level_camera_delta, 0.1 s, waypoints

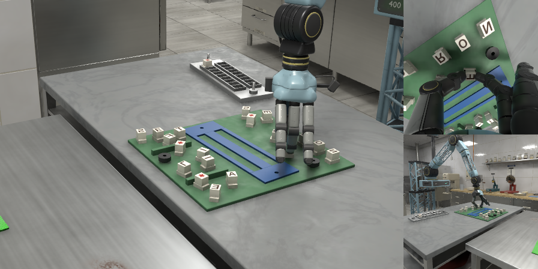R 218 660 1378, -1 99 -13, -4 -13 -99, 16, tips 0 -21 175, 30 107 171, 0 17 177, -30 109 169. Camera 702, 1 42 91, 100 -2 0

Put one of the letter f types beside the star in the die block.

R500485500500500500486t500519492i500501499m500472486r500491505
